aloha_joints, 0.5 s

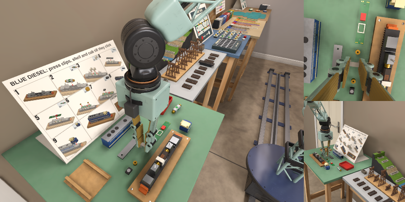R joints 44 64 67 0 49 -44, 739 -690 44, 0 0 -100, 0 100 0, 24. Torso joints 248. Camera 1024 -483 505, -66 -42 -62, -54 84 1
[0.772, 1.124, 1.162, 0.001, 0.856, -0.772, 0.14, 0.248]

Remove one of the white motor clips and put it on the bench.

[0.772, 1.139, 1.154, 0.001, 0.853, -0.772, 0.21, 0.248]
